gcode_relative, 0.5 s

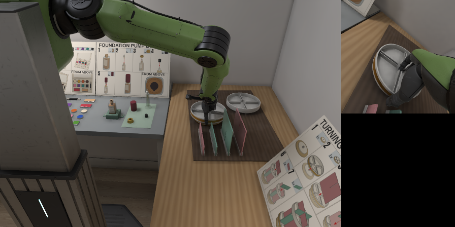R 313 -547 49, 1 -8 -100, 99 -16 2, 53, tips 15 -1 124, 14 90 125, 6 44 64, -10 42 56. Base. Camera -606 -423 670, 83 4 -55, 5 -100 0

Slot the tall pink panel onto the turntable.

G91 G1 X1.3 Y-0.5 Z37.3 A0.0 B0.3 C0.1 S55.8
M100 (thumb) 0.0 2.8 0.0
M100 (index) 0.6 -0.8 -0.1
M100 (middle) 0.0 -0.1 6.9
M100 (ring) 0.1 -1.6 6.0
